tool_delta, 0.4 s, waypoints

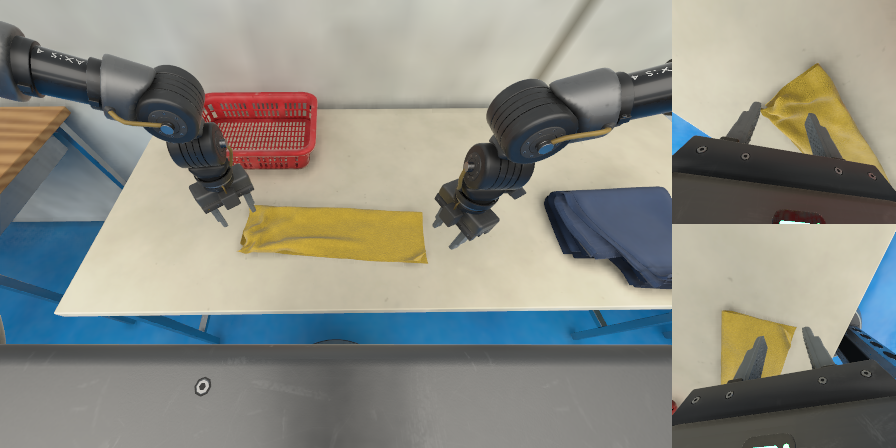R 249 496 286, 0 100 0, 41 0 -91, 50. L -237 507 346, 0 100 0, 81 0 59, 63. Base. Head 0 58. Camera 1398, 0 85 53, 100 0 0

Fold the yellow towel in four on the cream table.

R500500500 L505511519500500558500 B500500500
